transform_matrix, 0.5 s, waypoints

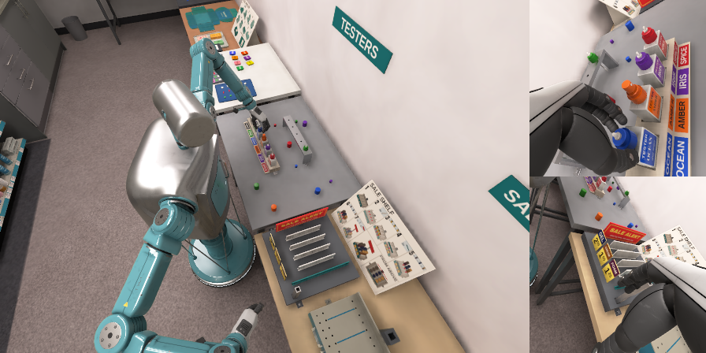R 280 -484 188, 0 0 -100, 51 86 0, 96, tips 15 -12 123, 21 106 124, 4 106 125. L 272 489 99, -1 0 -100, -90 43 1, 35, tips 15 -22 124, 24 -72 125, 6 -72 125. Base. Camera 355 -535 1114, -4 56 -83, 100 4 -2
right matrix: -0.863 0.505 0.000 0.280 0.505 0.863 -0.001 -0.484 -0.001 -0.001 -1.000 0.188; gripper: 0.096; thumb: 0.015 -0.012 0.123; index: 0.021 0.106 0.124; middle: 0.004 0.106 0.125
left matrix: -0.431 -0.902 -0.007 0.272 -0.902 0.431 0.002 0.489 0.001 0.007 -1.000 0.099; gripper: 0.035; thumb: 0.015 -0.022 0.124; index: 0.024 -0.072 0.125; middle: 0.006 -0.072 0.125
base: 0.000 0.000 0.000

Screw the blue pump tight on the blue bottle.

right matrix: -0.862 0.506 0.000 0.280 0.506 0.862 0.000 -0.484 0.000 0.000 -1.000 0.188
left matrix: 0.427 -0.904 -0.007 0.271 -0.904 -0.427 0.007 0.490 -0.009 0.003 -1.000 0.098; thumb: 0.015 -0.021 0.124
